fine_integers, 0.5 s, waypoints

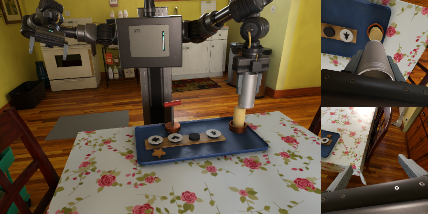R 498 -362 318, 79 21 -58, 46 -83 32, 110. L 583 410 183, 0 0 -100, -20 98 0, 55. Base. Camera 1356 174 458, -91 -10 -40, -9 100 -4
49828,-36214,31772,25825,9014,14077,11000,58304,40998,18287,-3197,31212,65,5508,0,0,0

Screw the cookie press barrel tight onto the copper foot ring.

49881,-36275,31690,25832,9004,14067,11000,55177,40023,17567,-6613,30701,42,4466,0,0,-1
